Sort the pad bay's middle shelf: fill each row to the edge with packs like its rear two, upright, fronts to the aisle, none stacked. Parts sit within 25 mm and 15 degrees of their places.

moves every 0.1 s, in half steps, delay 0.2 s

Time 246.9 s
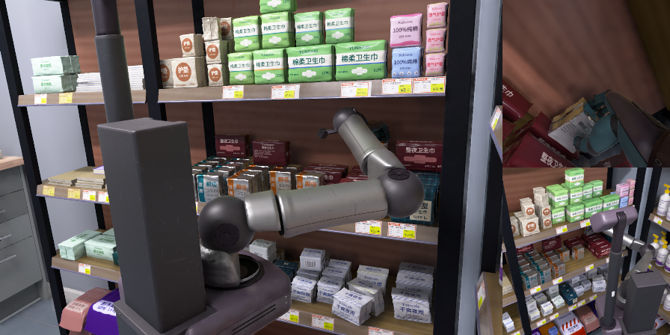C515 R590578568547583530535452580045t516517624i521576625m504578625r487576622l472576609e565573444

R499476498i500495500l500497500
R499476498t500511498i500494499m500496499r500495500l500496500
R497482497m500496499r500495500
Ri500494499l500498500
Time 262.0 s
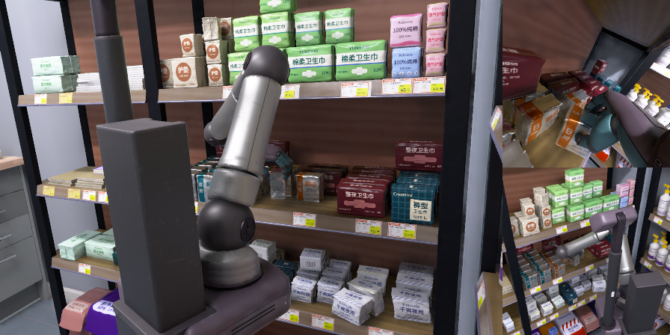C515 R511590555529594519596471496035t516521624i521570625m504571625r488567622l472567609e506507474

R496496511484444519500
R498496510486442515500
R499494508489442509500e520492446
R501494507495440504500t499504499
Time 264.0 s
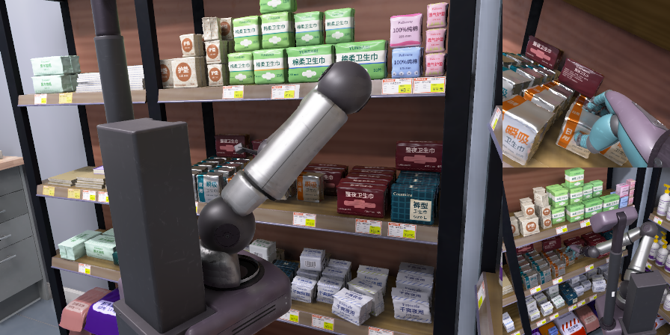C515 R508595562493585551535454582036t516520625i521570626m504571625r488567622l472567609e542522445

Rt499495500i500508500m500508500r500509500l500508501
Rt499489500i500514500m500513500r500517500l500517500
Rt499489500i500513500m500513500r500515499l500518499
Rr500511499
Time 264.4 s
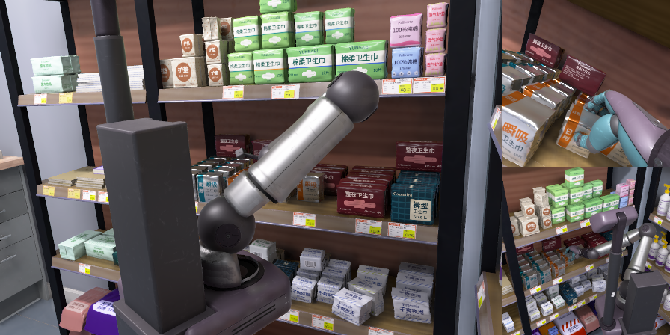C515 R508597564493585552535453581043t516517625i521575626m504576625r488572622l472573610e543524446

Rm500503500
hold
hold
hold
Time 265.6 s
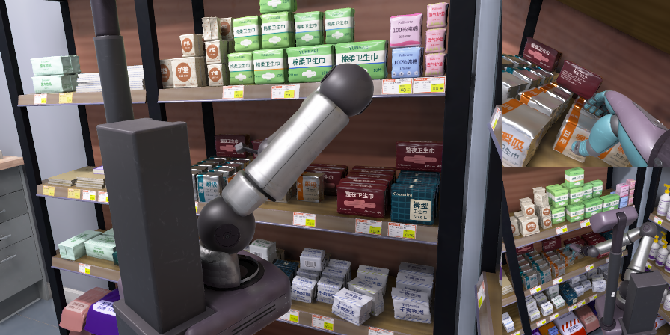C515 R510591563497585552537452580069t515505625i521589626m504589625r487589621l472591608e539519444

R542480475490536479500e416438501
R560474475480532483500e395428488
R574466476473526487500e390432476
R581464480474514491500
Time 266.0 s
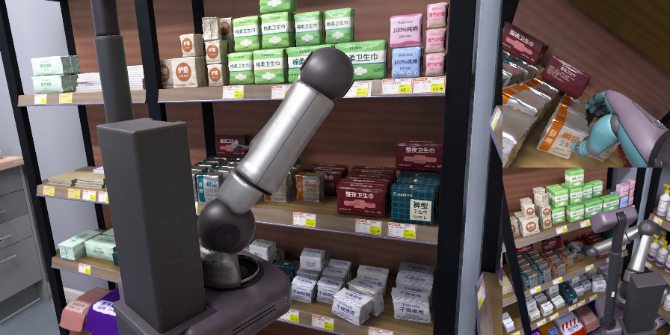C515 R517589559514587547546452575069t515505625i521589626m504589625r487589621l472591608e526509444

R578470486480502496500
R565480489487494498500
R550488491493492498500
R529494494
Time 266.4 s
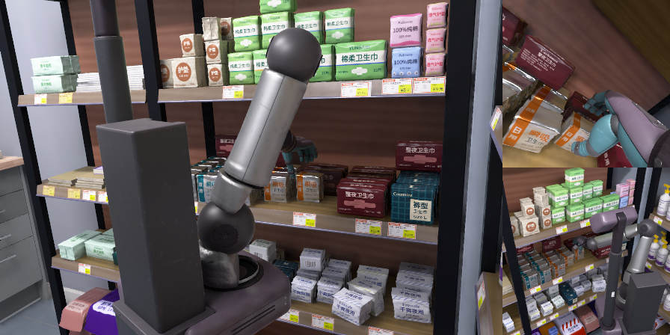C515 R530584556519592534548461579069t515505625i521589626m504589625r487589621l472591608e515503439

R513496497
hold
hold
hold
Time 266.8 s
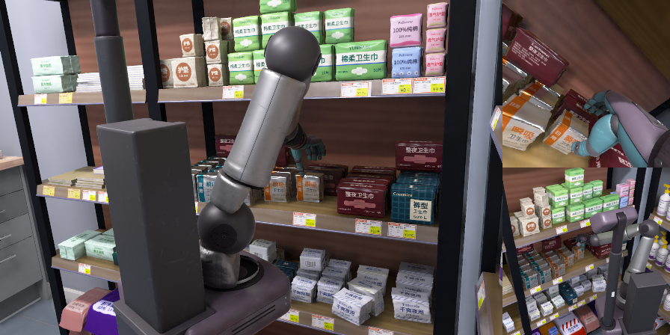C515 R534584555519592533546462580069t515505625i521589626m504589625r487589621l472591608e515503438

hold
R502506506498498501500t500498500i500502500m500503500r500502500l500502500
R506518513498496501500
R507534518m500502500r500502500
R506546513500496500500
R504550507
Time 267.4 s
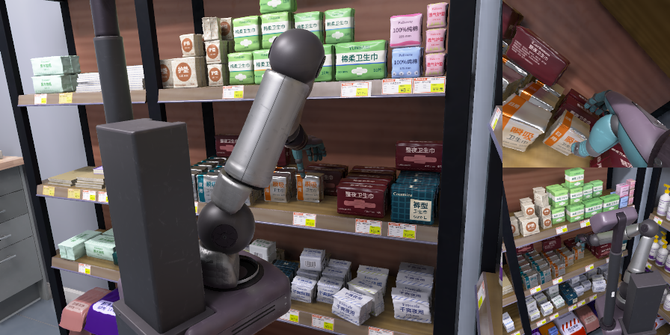C515 R534586557518593533544463581073t515503625i521591626m504591625r487591622l473592608e519505440

R500550503500498500500t500502500i500496500m500495500r500495500l500496501
R500544500
R499536498m500495500r500495500
R499522498t500502500i500497500
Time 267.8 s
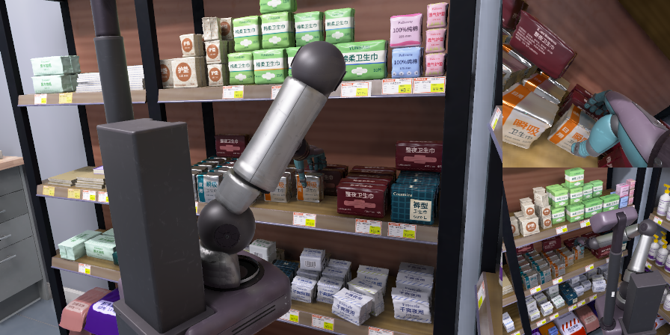C515 R535595559517593533544463582069t515504625i521588626m504588625r487588622l473586610e529511443

Rt500502500
Rt500502500
Rt500508500i500493500m500494500r500494500l499506498
Rt500510500i500489500m500488500r500488500
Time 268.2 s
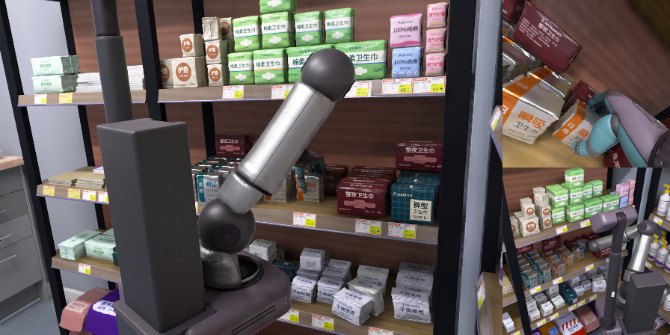C515 R535598559517593533543463582065t515506625i521585626m504586625r487586622l474584611e532513444

Rt500509500i500489500m500488500r500488500
Rt500510500i500495500m500495500r500495500
Rt500499500r500494500
Rt500504499i500496499m500499499r500495500
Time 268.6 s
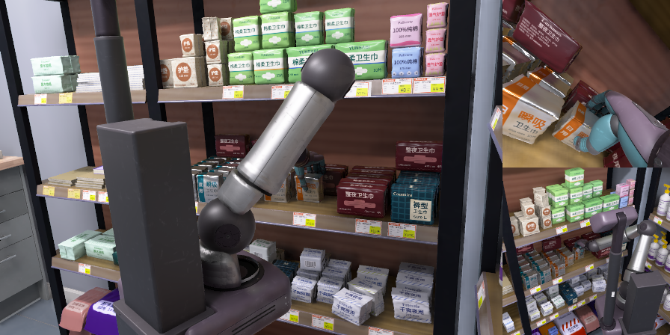C515 R535598559517593533544463582046t515515625i521575626m504575625r488575622l473586610e532513444

Rt501509498i500492499m500495499r500494500
Rt501513498i500491499
R499498496m500496500r500496500
R499488496t500511499i500494499m500496500r500496500
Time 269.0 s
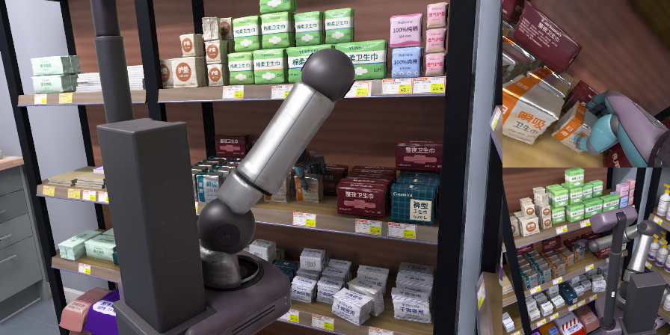C515 R535598559517593533544463582039t516518624i521572625m504573625r488570622l473586610e532513444

R500478497i500494499m500496500r500496500
R499472498t500510498i500493499m500496499r500496499
R499472498t500510498m500496499r500495499
R499478498t500507499
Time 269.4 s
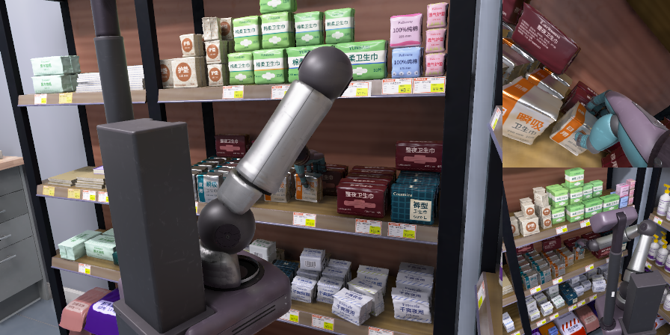C515 R535595559517593533544463582034t516521624i521569625m504570625r487568622l473586610e529511443

Rt499505499i500497499m500498500
Rt499504500i500498500r500497500
Rt499503500
Ri500498500
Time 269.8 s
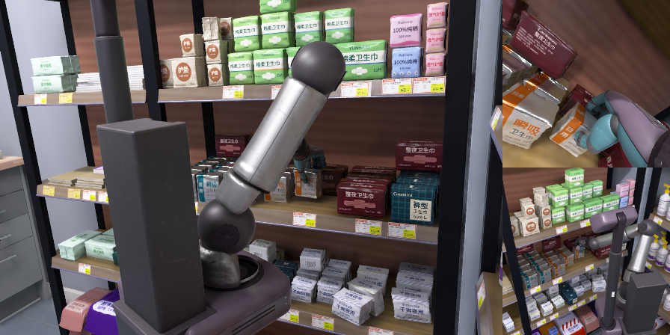C515 R535593559517593533543463582034t516519624i521568625m504569625r487566622l473587610e527510443

Rt500504499
Ri500498500
R499496493500498500500t500504499
R497494481503494500500
R494494466506490500500
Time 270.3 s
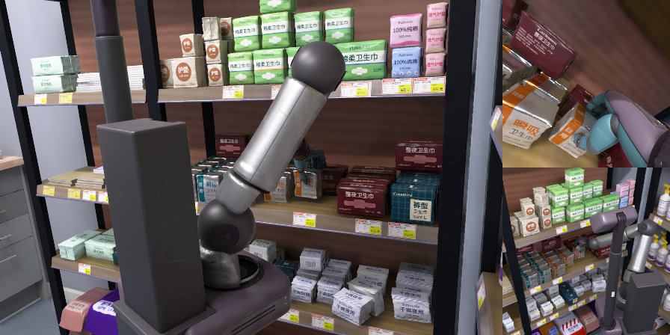C515 R535593559517593533544463582037t516517625i521569626m504569625r487565622l473587610e527509442

R490496445510484499500i500498499
R483498428514478498500
R473500417519476497500
R463500421520478496500t499507500i500498500
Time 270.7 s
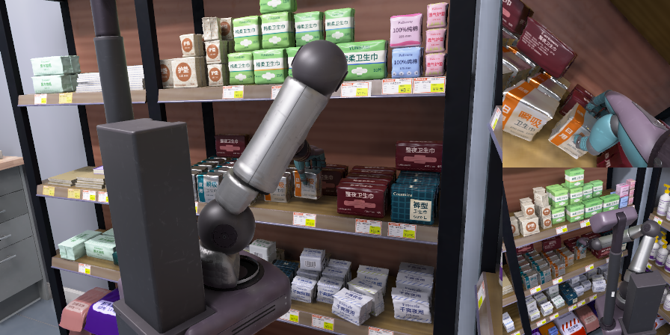C515 R534592553515592537538460583038t516516624i521569626m504568625r487565622l473587610e529511432

R454498434520482496500t500510499i500496500
R442496457519488494500i500496499m500498500e546558449
R428496481516496494500t500508499e536536498
R416498504510502496500t499506499i500498499m500499500e518502551
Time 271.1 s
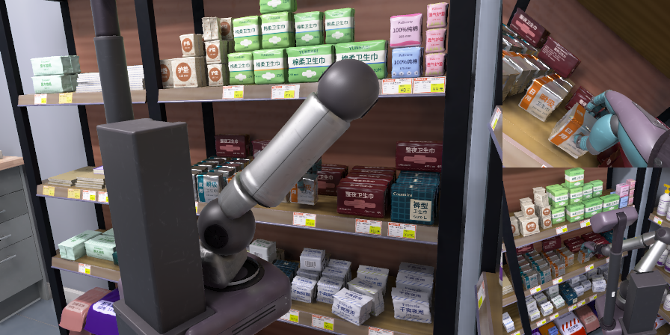C515 R527592541512586549527450582036t516518625i521568626m504568625r487565622l473587610e538522416

R408500522500508497500e490466596
R411500535492510499500t499505500i500499500e461440613
R419498535486512499500t499504500
R434498533484510500500
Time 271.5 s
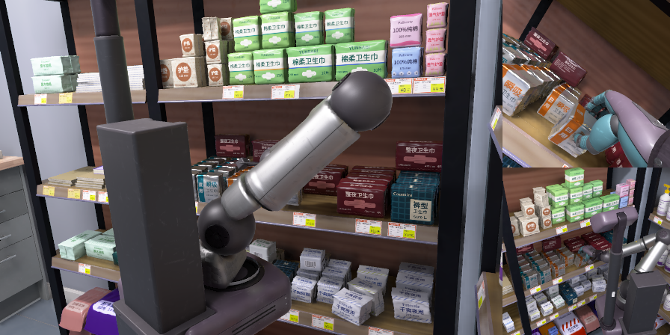C515 R514592542515584553527445579036t516518625i521568625m504568625r487565622l473587610e539520428

R448500529486510502500
R467508523489506502500
R484516519
R498520513496502501500
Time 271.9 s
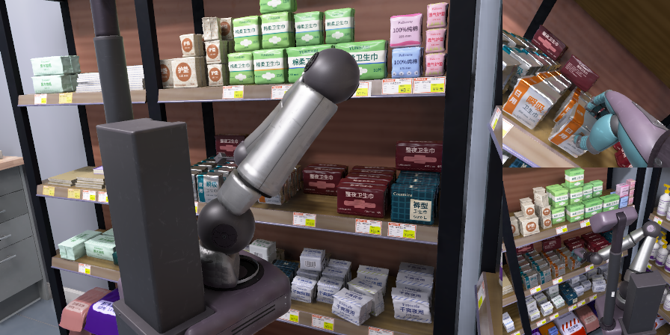C515 R502593549517588543532453582037t516516625i521569625m504568625r487565622l473587610e530512442

R502520509t500505499i500499500
R502514506t500503499i500501500m500501500r500499500l500502499
R501508502t499499499i500507500m500508500r500508500
Rt499494500i500514500m500515500r500516500l499503499
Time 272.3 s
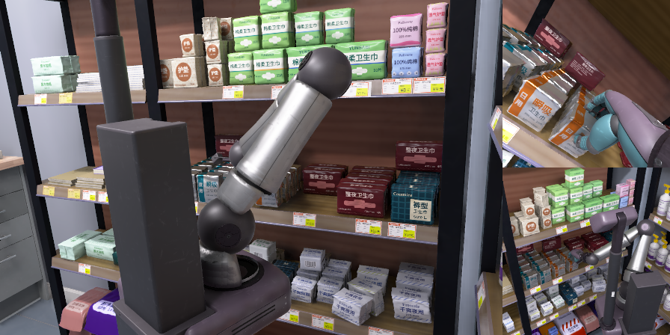C515 R502596551517589541533455583037t516516625i521569626m504568625r487565622l473587610e531513447

Rt499493500i500515500m500515500r500519499l499502499
Rt500493500r500514499
Rt500496500
Rl500502499
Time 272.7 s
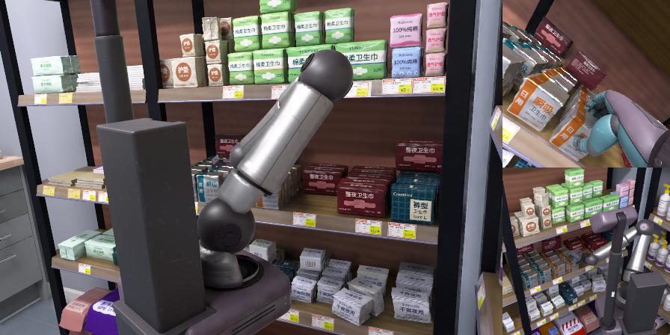C515 R502597551517589541533455583058t515510625i521583626m504583626r487582622l473586610e532513448

Rl499504499
hold
Rl499504499
hold
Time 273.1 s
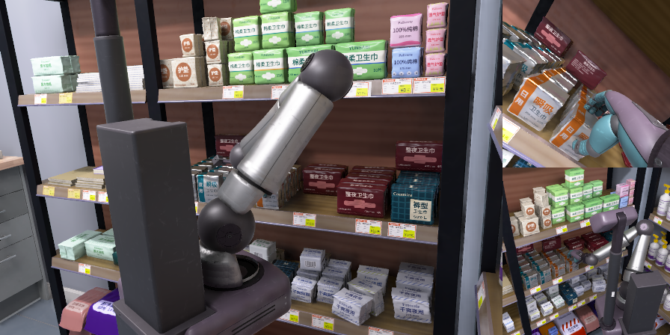C515 R502597551517589541533455583063t515507625i521586626m504585625r487587622l473586610e532513448

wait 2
R500488497
R499476498t500497500i500503500m500504500r500503500l500503499
R497464497501498502500
R493454498502498506500t500498500e476480460
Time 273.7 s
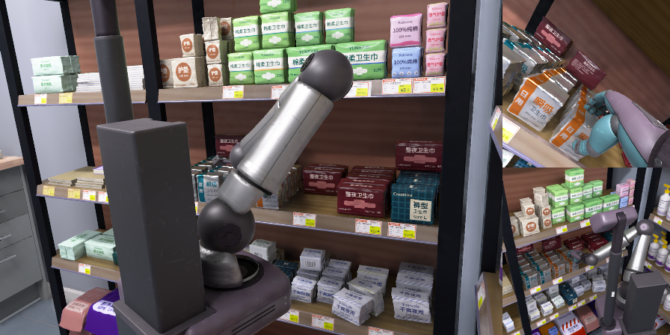C515 R502596551517589541533455583064t515507625i521586626m504585625r487587622l472589609e531513446

R492444499503496513500e482484449
R490434506504492517500
R494432521508490522500
R501432538511488522500
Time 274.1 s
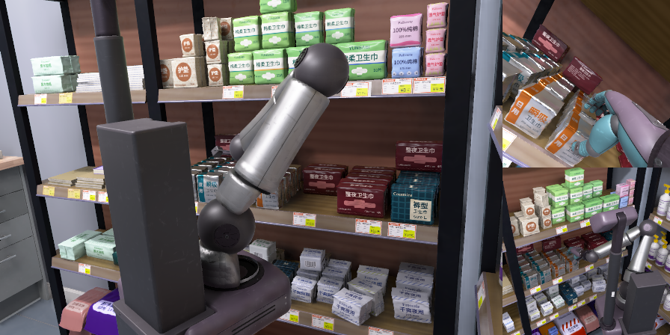C515 R501588551513589543534456583069t515505625i521589626m504589625r487589622l472591609e528510439

R511434562515484524500
R522436581521482524500
R526438597525482526500
R528446606528486526500
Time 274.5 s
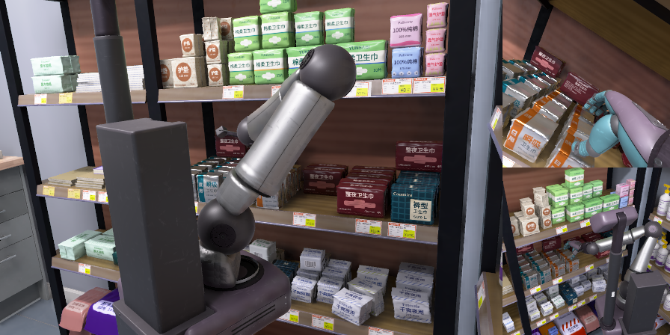C515 R501577559498587549533454583069t515505625i521589626m504589625r487589622l472591609e534514437

R523460609525494523500
R520478609523502520500
R514492599517508517500
R508502586512510514500
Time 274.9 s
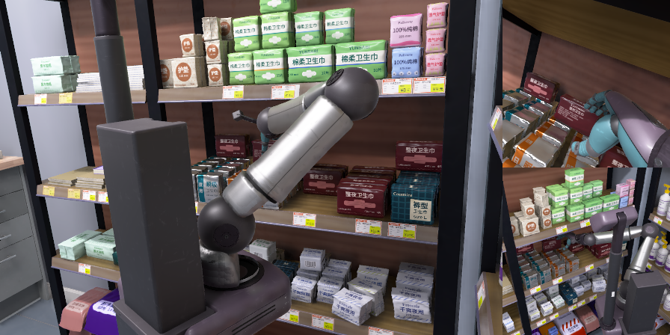C515 R505568578482578561534447578069t515505625i521589626m504589625r487589622l472591609e546527448

R505508564506510510500
R502508546504508507500
R502506524504506505500
hold
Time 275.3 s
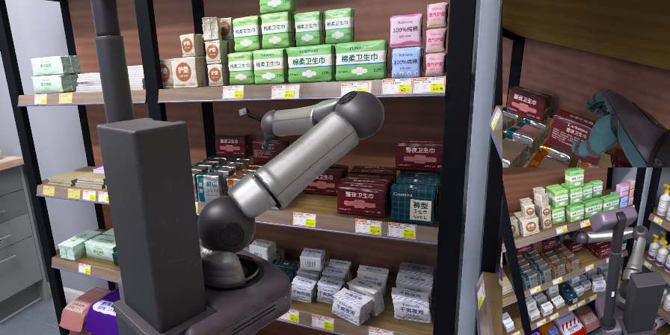C515 R507568592479572566542446572069t515505625i521589626m504589625r487589622l472591609e550536461

hold
hold
hold
R503500503493498504500e484476500
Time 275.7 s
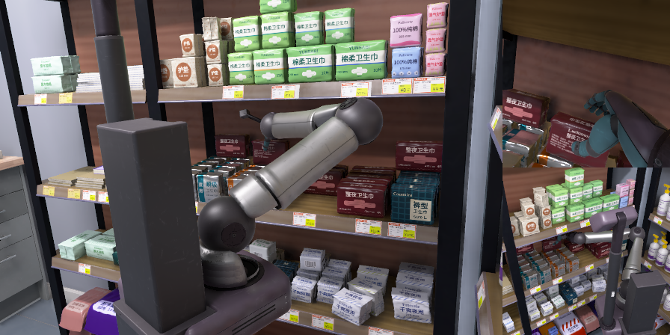C515 R507569595480571568545445571069t515505625i521589626m504589625r487589622l472591609e550538462

R507500508487496506500
R506502510482496510500
R507510508479498513500t500504500i500496500m500495500r500495500l500495501
R505520506481500511500
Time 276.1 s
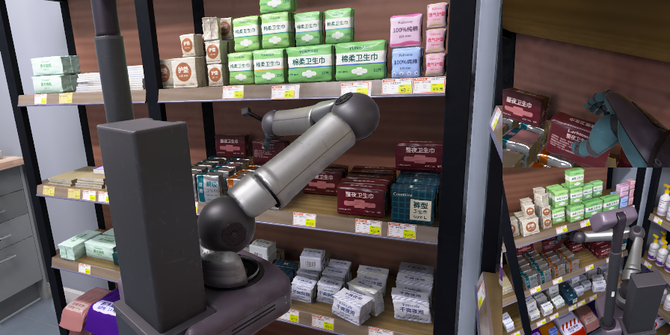C515 R508570596476574563545451575069t515505625i521589626m504589625r487589622l472591609e547533463

R504526502485500510500i500496500m500495500r500495500l500495500
R502528499490500506500t500499500i500501500m501500500
R502528499t500504500i500498500m500499500
R500518497t500502500
